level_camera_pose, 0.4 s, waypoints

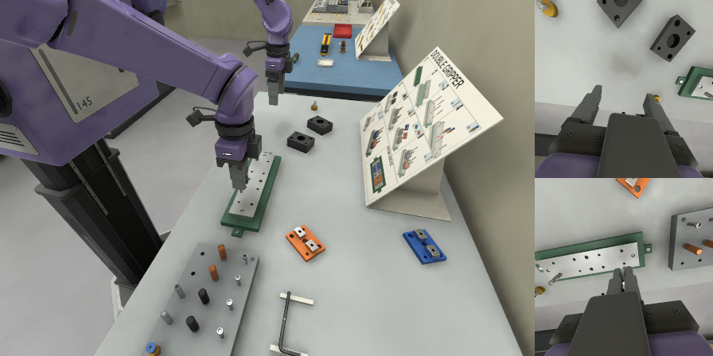R -60 368 389, -1 100 -1, -23 -1 -97, 8. L 29 349 772, 0 100 0, -27 0 -96, 76. Base. Camera 471, 0 68 73, 100 0 0
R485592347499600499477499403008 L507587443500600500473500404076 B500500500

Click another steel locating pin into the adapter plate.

R496593370500600500477500403000
